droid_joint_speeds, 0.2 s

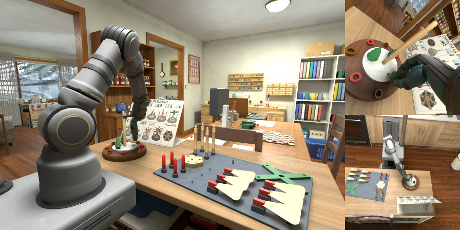R joints 13 31 36 107 25 18 -67, 488 220 948, 5 1 -100, 52 86 3, 20, tips 13 22 105, 20 55 105, 5 54 105. Torso joints 579. Base. Camera -141 -425 1190, 82 54 -16, 55 -83 0

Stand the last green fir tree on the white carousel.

[-0.24, 0.12, -0.12, -0.17, -0.08, -0.02, 0.16, 0.94, 0.005, 0.001, 0.000, 0.000, 0.000, 0.000, 0.001, -0.007, -0.004, 0.000, 0.000, 0.000, 0.00]
